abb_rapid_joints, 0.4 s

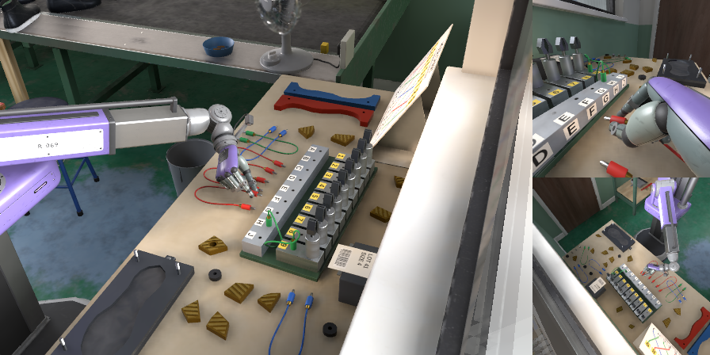R joints -50 78 173 -62 -92 151, 614 369 41, 68 -10 -73, 9 -97 22, 0, tips 18 42 122, 15 66 123, 7 33 78, -8 30 66, -17 31 59. Torso joints 590. Base. Camera 1142 -647 962, -34 71 -61, 92 40 -4
MoveAbsJ [-50.5,78.0,172.9,-62.0,-92.1,151.3], vmax, fine, tool0;
g_MoveTo 0.0;
Set_thumb [17.8,41.7,122.4];
Set_index [15.2,66.3,122.7];
Set_middle [6.8,33.3,78.2];
Set_ring [-7.6,29.7,66.1];
Set_little [-17.0,30.9,58.6];
Set_torso [589.8];
Set_base [0.0,0.0,0.0];

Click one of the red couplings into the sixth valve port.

MoveAbsJ [-49.8,78.1,143.6,-71.8,-83.2,129.1], vmax, fine, tool0;
g_MoveTo 0.4;
Set_thumb [18.0,54.3,116.7];
Set_index [16.7,55.8,120.7];
Set_middle [6.7,32.1,73.1];
Set_ring [-8.6,29.7,63.6];
Set_little [-16.0,30.9,58.2];
Set_base [0.1,-0.1,0.0];
